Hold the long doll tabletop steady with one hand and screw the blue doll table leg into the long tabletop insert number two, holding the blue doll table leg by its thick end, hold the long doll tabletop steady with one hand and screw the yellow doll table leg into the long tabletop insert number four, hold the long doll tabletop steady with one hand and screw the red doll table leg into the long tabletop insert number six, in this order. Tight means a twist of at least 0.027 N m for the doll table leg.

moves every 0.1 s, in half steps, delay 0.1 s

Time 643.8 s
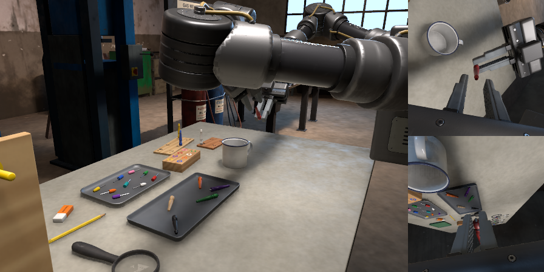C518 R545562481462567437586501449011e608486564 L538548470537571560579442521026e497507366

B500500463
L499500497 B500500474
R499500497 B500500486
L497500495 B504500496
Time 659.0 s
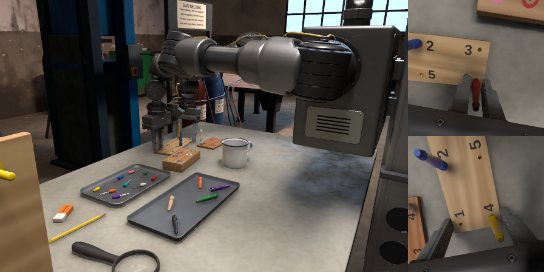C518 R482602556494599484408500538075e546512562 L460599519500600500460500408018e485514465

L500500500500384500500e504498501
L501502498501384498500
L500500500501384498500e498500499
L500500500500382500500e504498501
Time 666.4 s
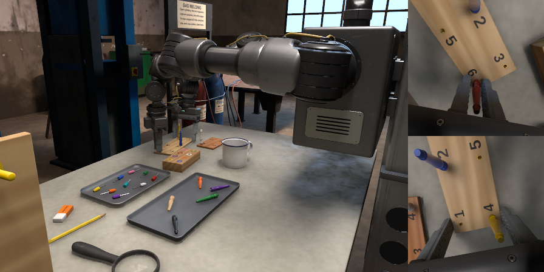C518 R482602556493599484408500538075e546512562 L460601519500600500558500419018e485515465

L501500498501384498500e499496497
L500500500500384500500e499494502
L500500500500384500500e501502503
L502498501500382500500e502500501
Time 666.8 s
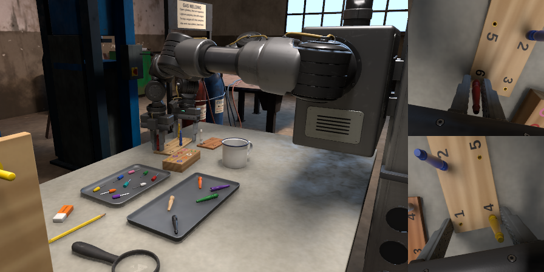C518 R482602556493599484408500538075e546512562 L460601519500600500597500477018e485515465

L500500500501384498500e500500500
L500500500501384498500e502500501
L501500498500384500500e498504499
L501498498500384500500e499508497
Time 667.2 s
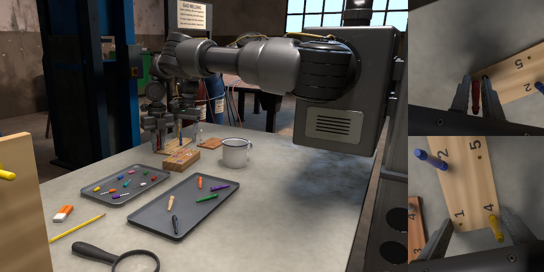C518 R482602555493599484408500538075e546512562 L460601519500600500577500564018e486515465

L500498500500392500500
L500500500500430500500
L502500501500472500500
L500500500
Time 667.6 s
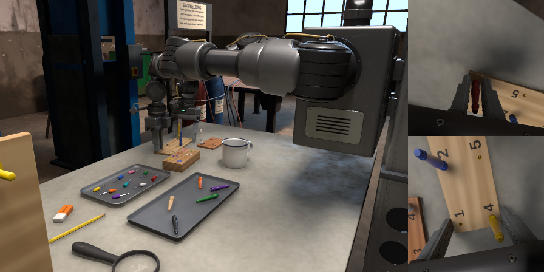C518 R482602556494599484408500538075e546512562 L460600519500600500527500596018e486517465

L500500500500500500491
hold
hold
hold
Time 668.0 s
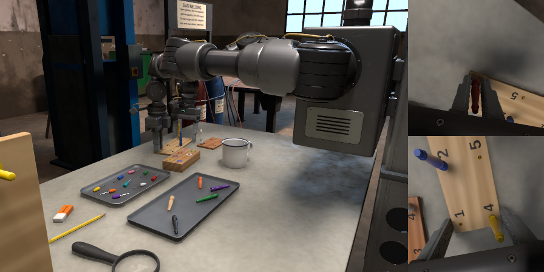C518 R482602556494599484408500538075e546512562 L460600519500600500524500597011e486517465

hold
hold
L500500500500546500500
L500500500500592500500e499478497
L502500501500616500500
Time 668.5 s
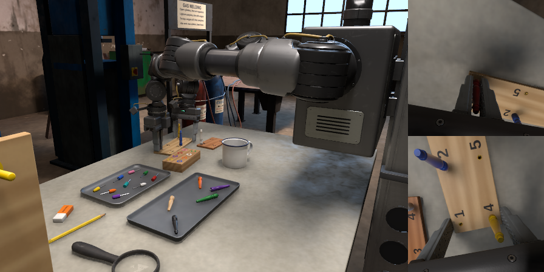C518 R482602556493599484408500538075e546512562 L460600519500600500544500590011e486517465

L502500501500618500500
L502500501500616500500
L500500500500614500500
L500500500500616500500
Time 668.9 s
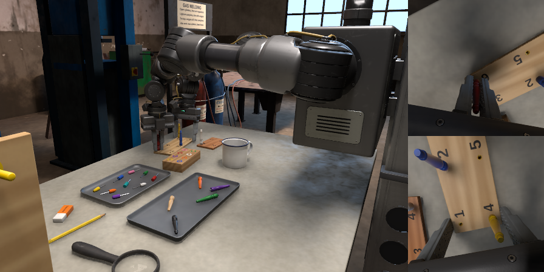C518 R482602556494599484408500538075e546512562 L460600519500600500596500529011e486512465

L500500500500616500500e502490501
L500500500500614500500e500498500
L500500500500614500500e498504499
L500500500502616501500e499502497
